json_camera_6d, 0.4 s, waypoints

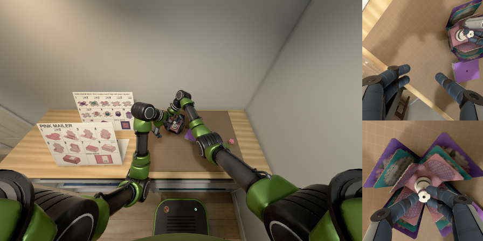R -51 13 907, 0 62 78, 94 -26 20, 12, tips 0 -15 145, 12 15 146, -12 14 146. L -102 64 705, 0 62 79, 77 -51 39, 45, tips 0 32 146, 12 -30 146, -12 -30 147. Base. Head 0 52. Camera 807, 0 -62 -79
{"right": {"position": [-0.051, 0.013, 0.907], "rotation": [-0.329, -0.740, 0.587, 0.944, -0.261, 0.200], "gripper": 0.012, "thumb": [0.000, -0.015, 0.145], "index": [0.012, 0.015, 0.146], "middle": [-0.012, 0.014, 0.146]}, "left": {"position": [-0.102, 0.064, 0.705], "rotation": [-0.644, -0.601, 0.473, 0.765, -0.509, 0.394], "gripper": 0.045, "thumb": [0.000, 0.032, 0.146], "index": [0.012, -0.030, 0.146], "middle": [-0.012, -0.030, 0.147]}, "base": [0.000, 0.000, 0.000], "head": [-0.002, 0.902]}

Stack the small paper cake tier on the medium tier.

{"right": {"position": [-0.051, 0.020, 0.918], "rotation": [-0.329, -0.740, 0.587, 0.944, -0.262, 0.200], "gripper": 0.000, "thumb": [0.000, -0.011, 0.144], "index": [0.012, 0.012, 0.145], "middle": [-0.012, 0.010, 0.146]}, "left": {"position": [-0.102, 0.064, 0.705], "rotation": [-0.644, -0.601, 0.474, 0.765, -0.508, 0.395], "gripper": 0.045, "thumb": [0.000, 0.032, 0.146], "index": [0.012, -0.030, 0.147], "middle": [-0.012, -0.031, 0.147]}, "base": [0.000, 0.000, 0.000], "head": [-0.001, 0.902]}
